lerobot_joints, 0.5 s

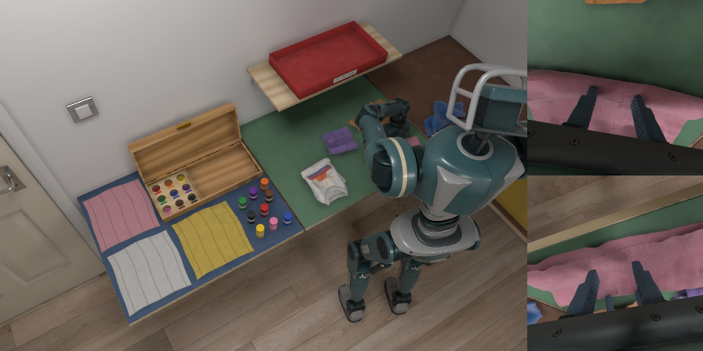R joints 25 34 -75 114 9 -73 62, 352 -76 34, 44 13 -89, -27 96 1, 46. L joints 70 -7 -113 47 102 -66 -113, 443 -51 29, -22 -5 -97, 25 -97 -1, 46. Torso joints 464. Base. Camera -598 735 1570, 53 -10 -84, -17 -99 2
{"right_j1.pos": 24.7, "right_j2.pos": 34.2, "right_j3.pos": -75.0, "right_j4.pos": 114.3, "right_j5.pos": 8.5, "right_j6.pos": -73.3, "right_j7.pos": 62.2, "right_grip.pos": 41, "left_j1.pos": 69.8, "left_j2.pos": -7.2, "left_j3.pos": -113.5, "left_j4.pos": 46.6, "left_j5.pos": 102.3, "left_j6.pos": -66.4, "left_j7.pos": -113.1, "left_grip.pos": 42, "t1.pos": 463.6, "forward.pos": 0.0, "left.pos": 0.0, "turn_left.pos": 0.0}

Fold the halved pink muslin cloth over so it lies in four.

{"right_j1.pos": 23.7, "right_j2.pos": 33.5, "right_j3.pos": -75.4, "right_j4.pos": 111.2, "right_j5.pos": 7.2, "right_j6.pos": -70.6, "right_j7.pos": 62.3, "right_grip.pos": 41, "left_j1.pos": 67.1, "left_j2.pos": -8.9, "left_j3.pos": -113.4, "left_j4.pos": 41.9, "left_j5.pos": 101.7, "left_j6.pos": -65.9, "left_j7.pos": -115.6, "left_grip.pos": 42, "t1.pos": 463.6, "forward.pos": -0.1, "left.pos": 0.1, "turn_left.pos": 0.0}
